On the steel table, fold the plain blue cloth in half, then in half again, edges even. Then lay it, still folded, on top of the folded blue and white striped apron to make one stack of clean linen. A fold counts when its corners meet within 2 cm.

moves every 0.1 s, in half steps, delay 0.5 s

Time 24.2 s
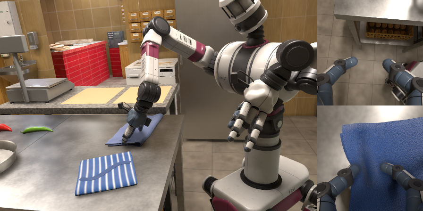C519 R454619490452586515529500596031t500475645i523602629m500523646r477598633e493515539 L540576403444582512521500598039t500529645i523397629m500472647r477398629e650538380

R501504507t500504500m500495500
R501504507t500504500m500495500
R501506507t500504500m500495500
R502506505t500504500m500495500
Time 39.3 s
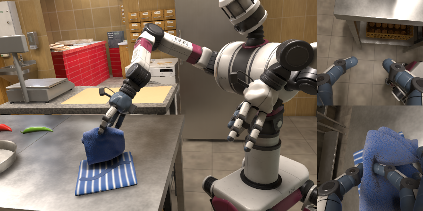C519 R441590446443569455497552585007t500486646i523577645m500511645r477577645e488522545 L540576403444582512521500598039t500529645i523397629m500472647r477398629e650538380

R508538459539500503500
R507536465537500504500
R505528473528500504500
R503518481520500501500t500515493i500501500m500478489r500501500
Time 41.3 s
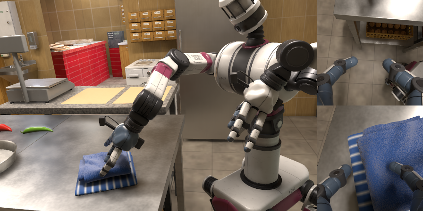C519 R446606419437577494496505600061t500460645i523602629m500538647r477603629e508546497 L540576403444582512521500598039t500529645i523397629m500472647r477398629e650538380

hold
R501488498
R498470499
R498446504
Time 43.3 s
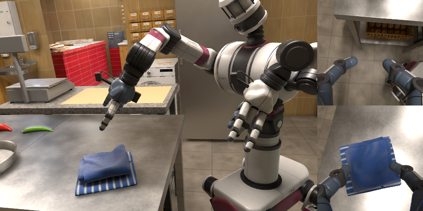C519 R447576436443582498496500600060t500460645i523602629m500538647r477603629e502523514 L540576403444582512521500598039t500529645i523397629m500472647r477398629e650538380

R445562497506476510500
R445562497506476510500
R445564497506476510500
R443564496506476510500
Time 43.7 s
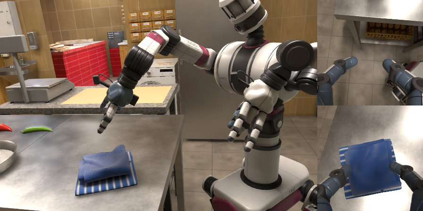C519 R443581436441581496491498600060t500460645i523602629m500538647r477603629e501526514 L540576403444582512521500598039t500529645i523397629m500472647r477398629e650538380

R446562498506478510500
R454558498504480509500
R467548498503486506500
R482540499502492505500
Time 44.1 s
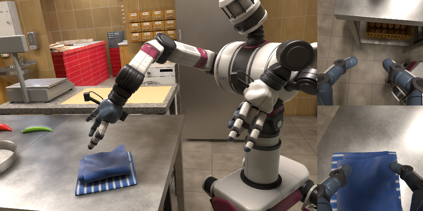C519 R433592435438578491476493597060t500460645i523602629m500538647r477603629e497532514 L540576403444582512521500598039t500529645i523397629m500472647r477398629e650538380

R494532499
R500530500
R501522498
R501516498
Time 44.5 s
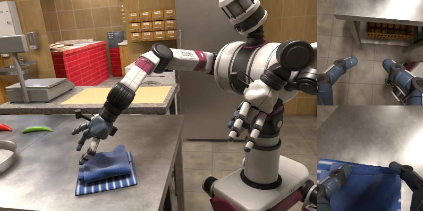C519 R422604435435575485463487592060t500460645i523602629m500538647r477603629e494542514 L540576403444582512521500598039t500529645i523397629m500472647r477398629e650538380

R500508500
Rt500500499
R499504497
R499504493
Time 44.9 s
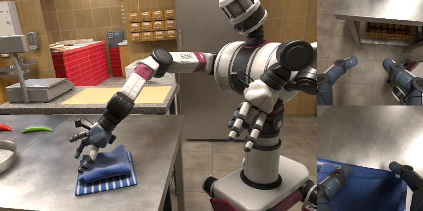C519 R421611435434573483461486591060t500460645i523602629m500538647r477603629e493546513 L540576403444582512521500598039t500529645i523397629m500472647r477398629e650538380

R501502489
R502500488t500498500
R502500488
R501500489
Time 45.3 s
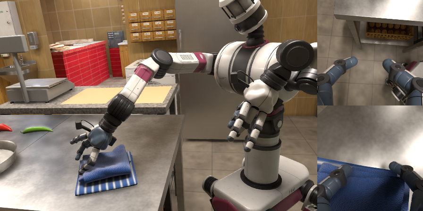C519 R421612435434573483461486591060t500461645i523602629m500538647r477603629e493547513 L540576403444582512521500598039t500529645i523397629m500472647r477398629e650538380

Rt500497501
R499500497
hold
hold
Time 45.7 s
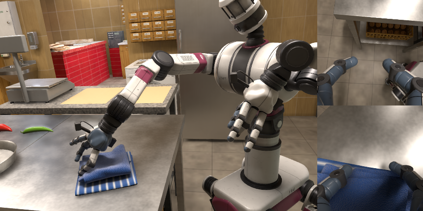C519 R421612432434574483461486591059t500462644i523602629m500538647r477603629e494549511 L540576403444582512521500598039t500529645i523397629m500472647r477398629e650538380

hold
R500502500
R500504500
R502504496
R501504494
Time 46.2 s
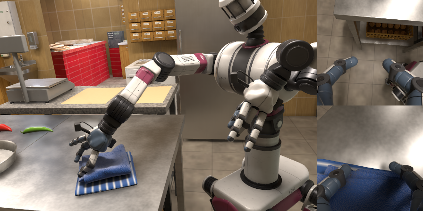C519 R421612431434573483461486591061t500460645i523602629m500538647r477603629e495550510 L540576403444582512521500598039t500529645i523397629m500472647r477398629e650538380

R500502491
R499502490t500499500
R501502489
R501500489
Rt500499500
hold
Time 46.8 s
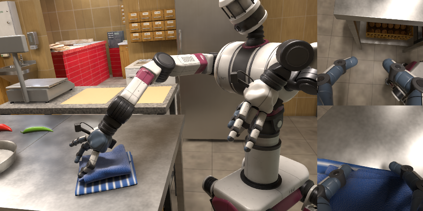C519 R421613431434573483461486591061t500460645i523602629m500538647r477603629e495551509 L540576403444582512521500598039t500529645i523397629m500472647r477398629e650538380

hold
R500494500
R500486500
R500476500
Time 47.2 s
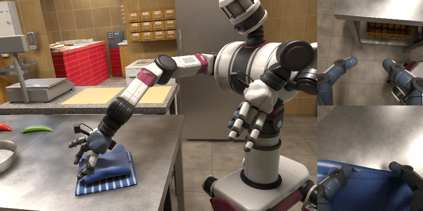C519 R421613429434574483461486591060t500460645i523602629m500538647r477603629e497553507 L540576403444582512521500598039t500529645i523397629m500472647r477398629e650538380

R503468506500502500500t500500499
R509462521501504498500t500501500
R515458535501508498500
R521458545501510498500
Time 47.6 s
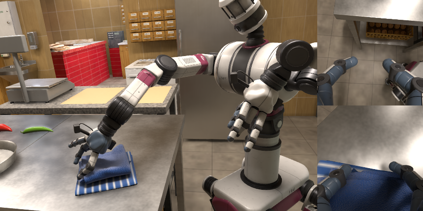C519 R421612429434573483461486591061t500460645i523602629m500538647r477603629e497553507 L540576403444582512521500598039t500529645i523397629m500472647r477398629e650538380

R524462552501510498500
R519470544502508496500
R512478532502506496500
R508490515
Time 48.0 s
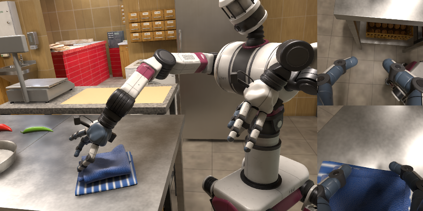C519 R422605431434574485463486592060t500460645i523602629m500538647r477603629e496547509 L540576403444582512521500598039t500529645i523397629m500472647r477398629e650538380

hold
hold
hold
R500500500
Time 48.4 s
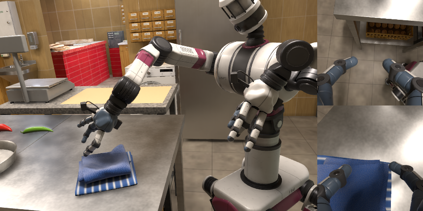C519 R427597441434575489469486594060t500461645i523602629m500538647r477603629e493534519 L540576403444582512521500598039t500529645i523397629m500472647r477398629e650538380

R499502502496502498500t500505500m500495500
R497508505492502493500
R494518511488504489500t500505500m500495500
R489526517483508484500t500505500m500495500
R488530518478508481500t500501500m500499500
R487530520476508480500t500505499i500499502m500492498r500499501
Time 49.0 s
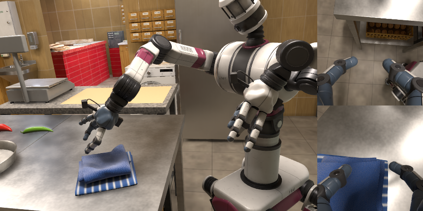C519 R427597442435575490469486594060t500461645i523602629m500538647r477603629e493533520 L540576403444582512521500598039t500529645i523397629m500472647r477398629e650538380

R489530521476508480500t500503500i500501500m500497500r500500499
R490532519478508481500t500506499i500498501m500492499r500499501
R491528518480508482500t500500501i500499500m500501500r500501499
R492520514485506485500t500500501i500501499m500502500r500503497
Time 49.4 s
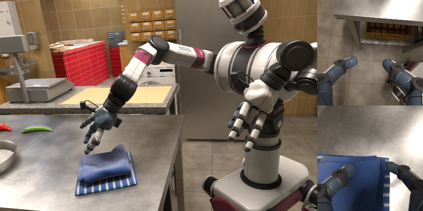C519 R426600444440578486472496596050t500466645i523602629m500533647r477603629e490534524 L540576403444582512521500598039t500529645i523397629m500472647r477398629e650538380

R495512509490504490500t500499501r500502498
Rr500502498
R500502500
Rt500500499r500503497
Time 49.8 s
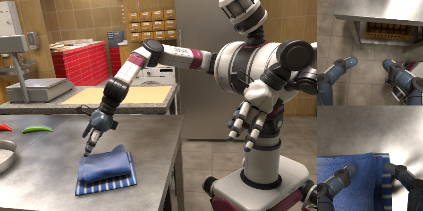C519 R424607448449583476478515596041t500469645i523602630m500527646r477601631e485538532 L540576403444582512521500598039t500529645i523397629m500472647r477398629e650539380

hold
Rt500503499m500497500r500502498
R500504500499498493500t500505499i500499501m500495499
R498508499499496486500t500503500m500498500
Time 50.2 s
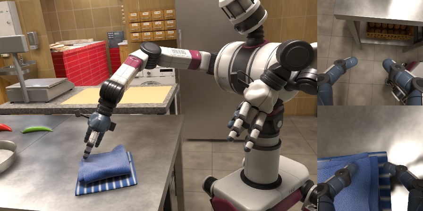C519 R423610449455584471483524596042t500469645i523603629m500529646r477601631e483541536 L540576403444582512521500598039t500529645i523397629m500472647r477398629e650538380

R498512499498494478500t500504499m500494499r500502498
R498512499498494478500t500508498i500494505m500487497r500499501
R499510497499494481500t500501500i500501500m500500501r500503497
R499506497500496487500t500506499i500498501m500494499r500502498
R499502497503498495500t500511498i500494504m500488496r500498501
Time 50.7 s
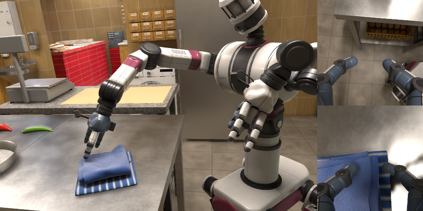C519 R423611449459586470483525595036t500472644i523602629m500526646r477600632e482543536 L540576403444582512521500598039t500529645i523397629m500472647r477398629e650538380

R500498496504500500500t500513497m500482494r500495504
R501496494514500503500t500513496i500494505m500483494r500494504
R501496494525500504500t500509498i500494504m500492498r500496503
R502494492528500506500t500504500i500493504m500498501r500498502
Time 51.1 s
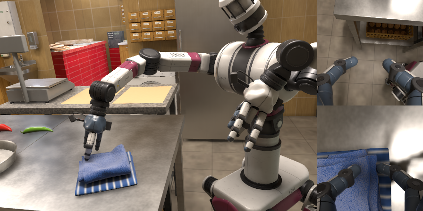C519 R423613449471590468483528594027t500476644i523600631m500520645r477599632e482547535 L540576403444582512521500598039t500529645i523397629m500472647r477398629e650538380

R502494492530500507500t500503500i500493504m500500501
R499494493532500508500t500502500i500494504m500500501
R501494489529500509500t500503500i500497502m500498500
R502496492520502509500t500508498i500497502m500491497
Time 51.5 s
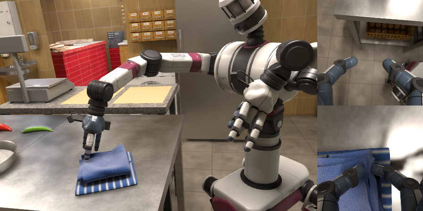C519 R423612448472592474482522596005t500485642i523594636m500508642r477591639e483548530 L540576403444582512521500598039t500529645i523397629m500472647r477398629e650538380

R503496495512502507500t500509497i500495503m500488495r500499501e547534441
R503498499509500505500i500495503m500490496r500498501
R504502497507500504500t500506499i500495503m500493498
R501500498t500504499i500496502m500496499
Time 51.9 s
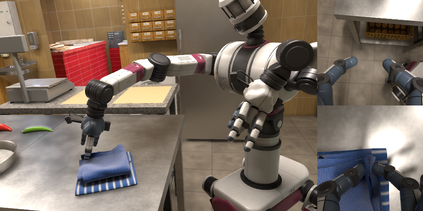C519 R423611447468594494482500598007t500485643i523586641m500510644r477590640e491551515 L540576403444582512521500598039t500529645i523397629m500472647r477398629e650538380

Rt500502500i500499501m500498500r500498501
Ri500503498m500498500
Rt500501500i500507496m500499500r500500499
Rt500501500i500509495m500500501r500503498
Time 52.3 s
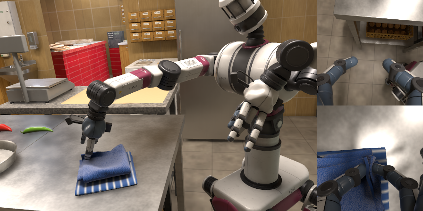C519 R424610446464593503482491598004t500487643i523581644m500509644r477588640e500558502 L540576403444582512521500598039t500529645i523397629m500472647r477398629e650538380

Ri500510494r500506496
Ri500509494r500507495
Rt500500501i500507495m500500499r500506496
Rt500489503i500506496m500511502r500506496e496496507
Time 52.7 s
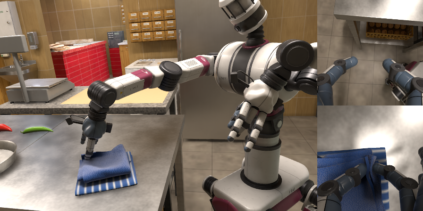C519 R424610446463593503483490598006t500487644i523581644m500511645r477586641e501558501 L540576403444582512521500598039t500529645i523397629m500472647r477398629e650539380

R497500501t500469503i500507495m500530503r500508494
R495498504497500501500t500463502i500507495m500542501r500508494e477478526
R499498506t500460498i500506495m500535498e466466543
R500498509t500465494
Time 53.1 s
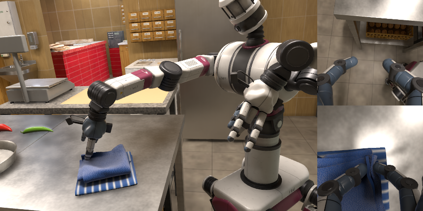C519 R424610446463593503483490598007t500487644i523592637m500512646r477592637e501558501 L540576403444582512521500598039t500529645i523397629m500472647r477398629e650539380

R501500507498498499500t500472493
R500500504497498501500t500479493
R501496507496500500500
R501492507495500502500t500494497
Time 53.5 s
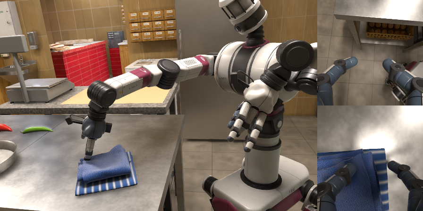C519 R424610447463593503483490598074t500457648i523601631m500549649r477602630e497554506 L540576403444582512521500598039t500529645i523397629m500472647r477398629e650538380

R499488506495500502500t500498500
R499482506494500503500t500509504
R500478504493500505500t500511505
R500478500493496505500t500511504
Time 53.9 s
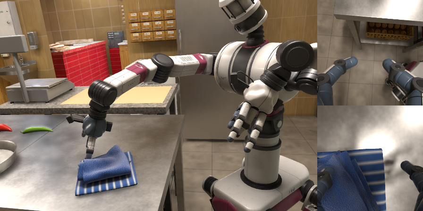C519 R424610448462593501482491598108t500432642i523602629m500557647r477602629e494551510 L540576403444582512521500598039t500529645i523397629m500472647r477398629e650538380

R501486494492494502500
R502496488492490502500
R502502483492488502500
R501504480494486503500
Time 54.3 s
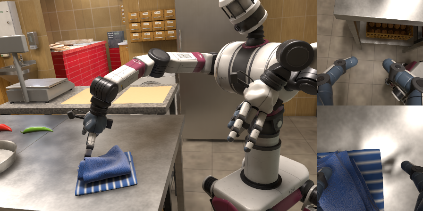C519 R424606449460591497482496598105t500434643i523602629m500557646r477602629e490545518 L540576403444582512521500598039t500529645i523397629m500472647r477398629e650538380

R501504480494486503500
R501506480494486503500
R501504480492486502500
R501504480492486502500
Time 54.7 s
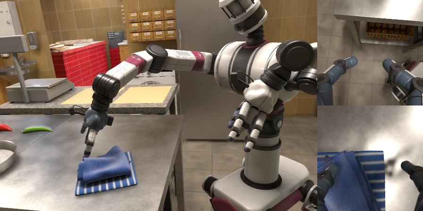C519 R424605447458590490477500597100t500440645i523602629m500557646r477602629e489543521 L540576403444582512521500598039t500529645i523397629m500472647r477398629e650538380

R501504480492486502500
R500504479494486503500
R499504481494486503500
R501504480494486503500
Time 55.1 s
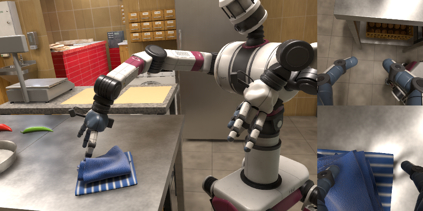C519 R424605443457589482468504595099t500441645i523602629m500557646r477602629e488543522 L540576403444582512521500598039t500529645i523397629m500472647r477398629e650538380

R501504480492486502500
R501504480492486502500
R499504481494488503500
R500504484495490502500
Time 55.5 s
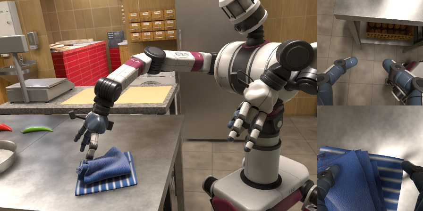C519 R424606438458586472457508590099t500441645i523602629m500557646r477602629e487545524 L540576403444582512521500598039t500529645i523397629m500472647r477398629e650538380

R502504488496492500500
R501502494
R499500497499498502500
hold
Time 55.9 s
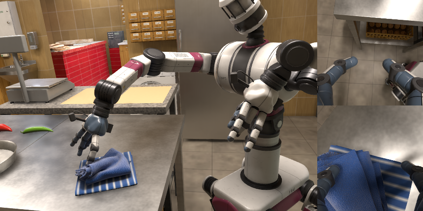C519 R425607435459584465449511585099t500441645i523602629m500557646r477602629e486547524 L540576403444582512521500598039t500529645i523397629m500472647r477398629e650538380

hold
R498502504502500501500
R495504509504500500500
R491506516506502501500
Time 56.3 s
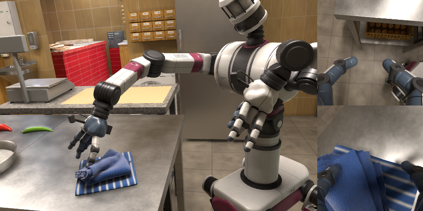C519 R425607432461583461445513583099t500441645i523602629m500557646r477602629e486548524 L540576403444582512521500598039t500529645i523397629m500472647r477398629e650538380

R491506520505504503500
R492504523506506506500t500501499
R491504525507508504500t500501500
R491504525507508504500t500501500
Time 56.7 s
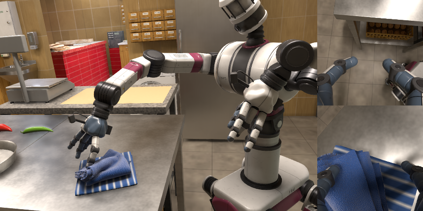C519 R424608433460583462445511583099t500441645i523602629m500557646r477602629e486548524 L540576403444582512521500598039t500529645i523397629m500472647r477398629e650538380

R494504524507508504500t500500501
R496504525507508504500
R497506523507508504500
R497506526507508504500
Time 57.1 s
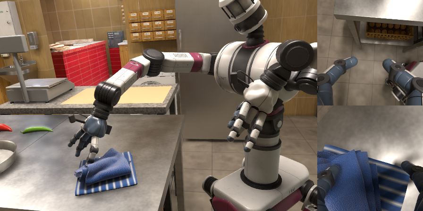C519 R422609438457584467448506585098t500441645i523602629m500557646r477602629e486547526 L540576403444582512521500598039t500529645i523397629m500472647r477398629e650538380

R498504524505508503500t500500499
R499500522505508503500
R499500518504506500500
hold
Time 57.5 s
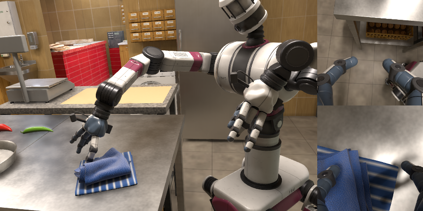C519 R421610443453584473452502588099t500441645i523602629m500557646r477602629e485545527 L540576403444582512521500598039t500529645i523397629m500472647r477398629e650538380

hold
hold
hold
R501486503t500501501
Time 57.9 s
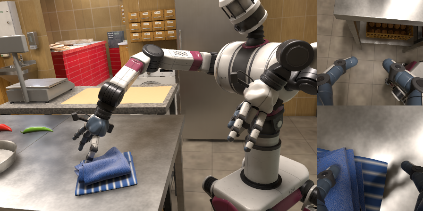C519 R421610447450584479457497590099t500441645i523602629m500557646r477602629e485543529 L540576403444582512521500598039t500529645i523397629m500472647r477398629e650538380

R500472504
R500454504
R501446503
R501446498500498500500
R501458489500494500500t500503500m500495500
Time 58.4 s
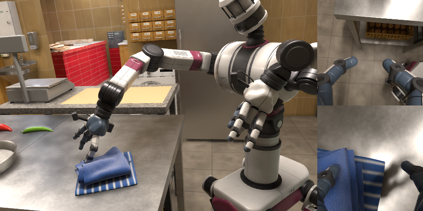C519 R421610448450584479458497591099t500441644i523602629m500557646r477602629e485543529 L540576403444582512521500598039t500529645i523397629m500472647r477398629e650538380

R508478468496486498500t500504500
R517496448495478497500m500495500
R520508438495474497500m500497500
R518510437495474497500t500502500
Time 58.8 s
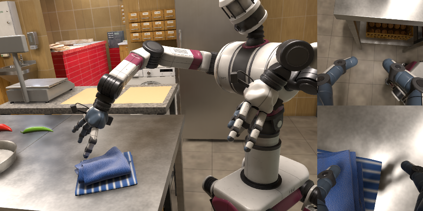C519 R421600449450584479457497590098t500442645i523602629m500557646r477602629e486537531 L540576403444582512521500598039t500529645i523397629m500472647r477398629e650538380

R518510437495474497500t500499500m500498500
R517510439495474497500t500503500i500499501m500492500r500499501
R516508445495478497500t500502499i500501500m500499500r500500499
R513506459496484498500m500502500
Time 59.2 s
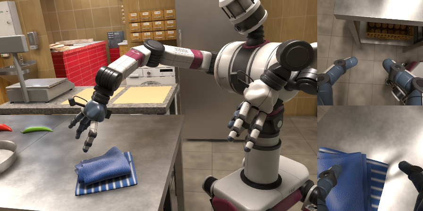C519 R423596443453584473449499586091t500444645i523602629m500553646r477602629e486538529 L540576403444582512521500598039t500529645i523397629m500472647r477398629e650538380

R508502477498490499500t500501500m500504500
Rm500502500
Rr500502498
hold
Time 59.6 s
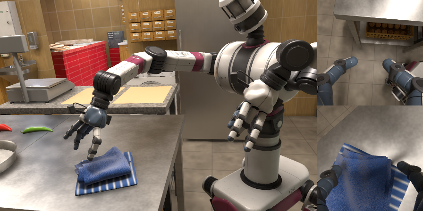C519 R427598430461584463434503575087t500445645i523602629m500549646r477602629e489545520 L540576403444582512521500598039t500529645i523397629m500472647r477398629e650538380

Rr500502498
hold
R500502500r500502498
R500512500500498500500
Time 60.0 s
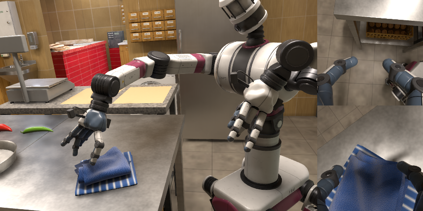C519 R429599424466584459428505569086t500447645i523602630m500551646r477599633e491548515 L540576403444582512521500598039t500529645i523397629m500472647r477398629e650538380

R502526501500494500500
R503538504500492500500
R503544504500492500500
R504540502498494499500
R502532501
R501526503
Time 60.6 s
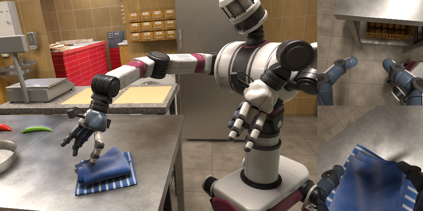C519 R429600424466584458428505569086t500447645i523601630m500551646r477596635e491549516 L540576403444582512521500598039t500529645i523397629m500472647r477398629e650538380

R499518502t500496500m500504500
R501510503500504500500
R500504504500510500500t500496500m500504500
R501502507500512500500t500497500m500504500
